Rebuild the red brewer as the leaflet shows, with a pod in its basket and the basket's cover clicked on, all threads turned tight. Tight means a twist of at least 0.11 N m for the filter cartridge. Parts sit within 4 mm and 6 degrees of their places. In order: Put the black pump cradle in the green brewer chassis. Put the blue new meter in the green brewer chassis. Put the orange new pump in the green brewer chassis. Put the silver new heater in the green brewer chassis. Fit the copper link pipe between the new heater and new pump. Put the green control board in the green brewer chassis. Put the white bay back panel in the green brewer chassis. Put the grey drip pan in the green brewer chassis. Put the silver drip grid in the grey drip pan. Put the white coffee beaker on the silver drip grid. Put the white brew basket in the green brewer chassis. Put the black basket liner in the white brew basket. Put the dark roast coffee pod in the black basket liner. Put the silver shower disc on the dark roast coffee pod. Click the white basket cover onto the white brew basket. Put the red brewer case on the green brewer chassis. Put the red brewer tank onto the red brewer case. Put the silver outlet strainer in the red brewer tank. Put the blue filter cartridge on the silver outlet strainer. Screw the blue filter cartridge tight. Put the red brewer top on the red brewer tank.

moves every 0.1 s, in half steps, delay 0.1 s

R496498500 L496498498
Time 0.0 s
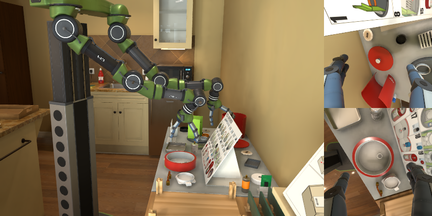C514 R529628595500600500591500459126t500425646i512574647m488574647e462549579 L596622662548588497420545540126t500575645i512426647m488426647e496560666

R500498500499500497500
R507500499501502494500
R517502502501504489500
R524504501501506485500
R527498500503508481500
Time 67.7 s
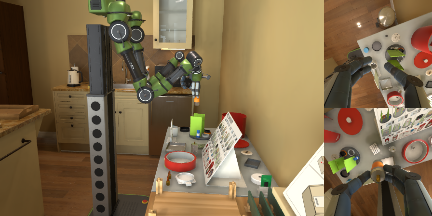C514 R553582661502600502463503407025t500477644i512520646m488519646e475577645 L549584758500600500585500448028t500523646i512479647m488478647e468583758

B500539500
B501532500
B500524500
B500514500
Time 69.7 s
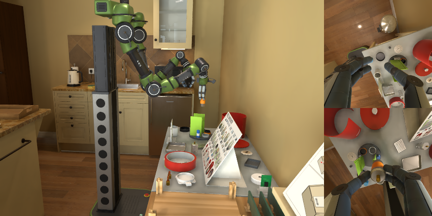C514 R572598705500600500463501407025t500477644i512520646m488519646e486573675 L552584779500600500585500448028t500523646i512479647m488478647e470583779

R553602581
R551606577
R542614564499500497500
R531622549
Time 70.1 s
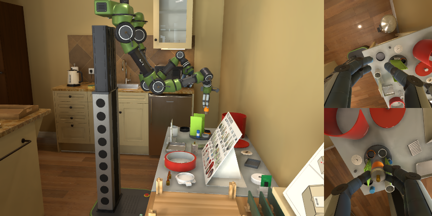C514 R580613717499600500464500407025t500477644i512520646m488519646e491570680 L552584778500600500585500448028t500523646i512479647m488478647e470583779

R517622529t500513497i500486494
R507616513501500498500
R499590502
R496562498
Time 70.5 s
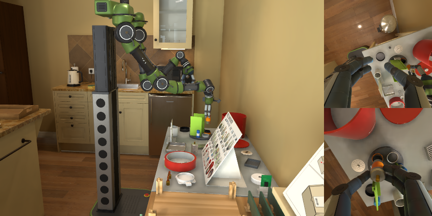C514 R585636724499600499464499407025t500476645i512519646m488518646e497565683 L552584779500600500585500448028t500523646i512479647m488478647e470583779

R496532498
hold
hold
hold
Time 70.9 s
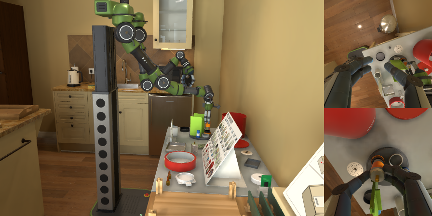C514 R585642724500600500464500407025t500476645i512519646m488518646e498564684 L552584779500600500585500448028t500523646i512479647m488478647e470583779

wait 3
Rt500515495i500488496m500490497
hold
R497496496
hold
